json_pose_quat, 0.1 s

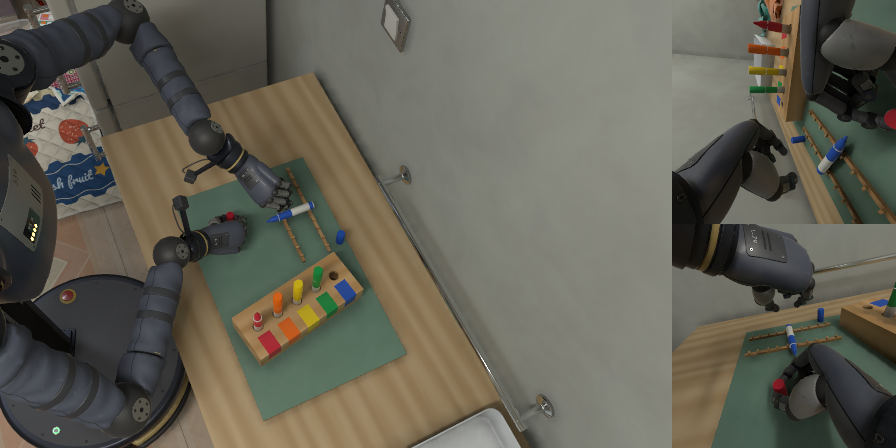R 435 147 42, 5 71 -70, 100 -7 0, 6, tips 15 31 124, 16 60 125, 6 44 72, -10 40 64, -21 39 57. L 558 154 123, 66 23 -71, -33 95 0, 16, tips 15 -25 124, 15 -69 125, 6 -43 74, -10 -40 66, -21 -39 60. Base. Camera 491 -528 1302, 13 45 -88, 99 -12 9
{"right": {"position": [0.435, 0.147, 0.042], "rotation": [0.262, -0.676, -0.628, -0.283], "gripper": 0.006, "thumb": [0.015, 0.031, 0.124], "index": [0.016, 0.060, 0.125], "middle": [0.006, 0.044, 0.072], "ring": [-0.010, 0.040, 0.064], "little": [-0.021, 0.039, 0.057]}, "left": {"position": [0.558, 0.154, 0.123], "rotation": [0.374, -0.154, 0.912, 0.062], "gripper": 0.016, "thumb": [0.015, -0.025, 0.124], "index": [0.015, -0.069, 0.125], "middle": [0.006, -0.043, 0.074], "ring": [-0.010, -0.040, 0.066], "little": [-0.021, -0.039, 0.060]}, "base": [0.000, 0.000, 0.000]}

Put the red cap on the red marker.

{"right": {"position": [0.437, 0.135, 0.065], "rotation": [0.259, -0.682, -0.622, -0.284], "gripper": 0.000, "thumb": [0.016, 0.045, 0.120], "index": [0.018, 0.047, 0.121], "middle": [0.006, 0.044, 0.069], "ring": [-0.010, 0.040, 0.061], "little": [-0.020, 0.039, 0.056]}, "left": {"position": [0.558, 0.154, 0.122], "middle": [0.007, -0.043, 0.074]}}
